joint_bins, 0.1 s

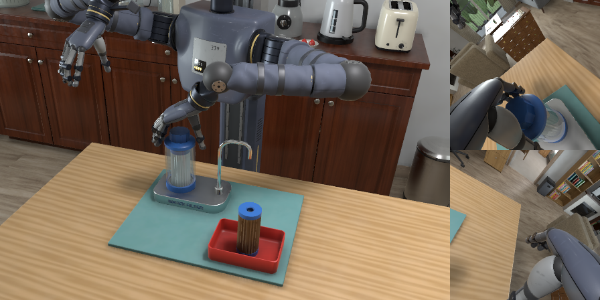R joints 109 36 -76 110 -103 97 -109, 508 -100 312, 0 0 -100, 100 0 0, 96, tips 15 -12 123, 21 106 124, 4 106 125, -13 107 122, -28 104 102. L joints 105 58 -98 114 113 -57 -23, 460 149 173, 0 1 -100, -26 96 1, 96, tips 16 11 123, 21 -104 125, 4 -103 125, -13 -101 122, -28 -100 105. Torso joints 641. Camera 1267 780 760, -73 -45 -51, -54 84 3

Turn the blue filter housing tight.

129 127 129 127 129 129 128 255 128 128 128 128 128 128 128 128 128 128 128 128 128 128 128 142 129 117 139 105 132 176 252 128 128 128 128 128 128 128 128 128 128 128 128 128 128 128 125
